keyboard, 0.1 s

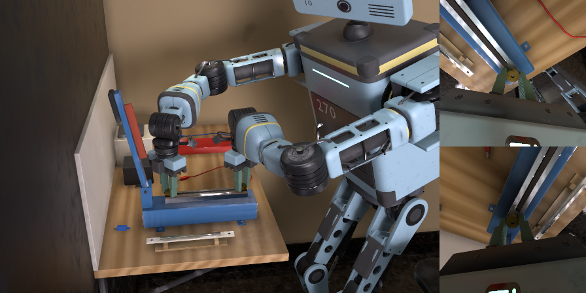R -156 711 1176, 0 100 -1, 73 -1 -68, 25. L 59 710 1204, -1 100 0, 68 0 73, 25. Base. Camera 811, 0 44 90, 100 1 0

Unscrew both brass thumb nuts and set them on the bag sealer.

R> a1 z10 L> z15
